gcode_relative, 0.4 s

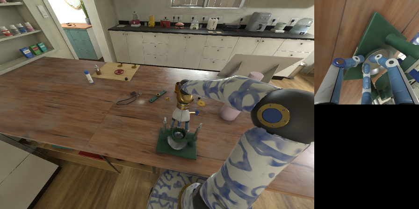R 332 112 33, -41 0 -91, -91 6 41, 14, tips 0 -15 145, 13 8 145, -12 8 145. Base. Head 11 46. Camera 19 166 556, 69 13 -72, 19 -98 0

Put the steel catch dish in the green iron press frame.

G91 G1 X-0.3 Y0.1 Z0.0 A0.0 B0.0 C0.0 S27.9
M100 (thumb) 0.0 -5.6 1.2
M100 (index) 1.6 0.8 0.6
M100 (middle) -0.1 -0.1 0.9
